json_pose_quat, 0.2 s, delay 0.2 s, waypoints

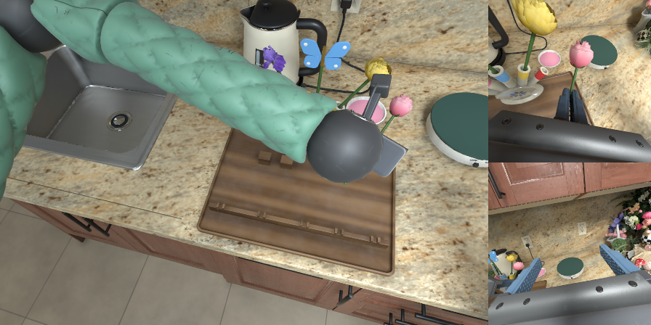R 537 -553 353, 100 2 -7, 3 -100 7, 110. L 671 -268 176, 67 -28 -69, -39 -92 -1, 4. Camera 296 -197 631, 48 25 -84, 36 -93 -7
{"right": {"position": [0.537, -0.553, 0.353], "rotation": [0.015, 0.731, 0.033, 0.681], "gripper": 0.110}, "left": {"position": [0.671, -0.268, 0.176], "rotation": [0.074, 0.901, -0.185, 0.386], "gripper": 0.004}}

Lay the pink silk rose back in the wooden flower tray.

{"right": {"position": [0.536, -0.553, 0.353], "rotation": [0.016, 0.731, 0.033, 0.681]}, "left": {"position": [0.644, -0.238, 0.148], "rotation": [0.168, 0.933, -0.120, 0.295], "gripper": 0.006}}
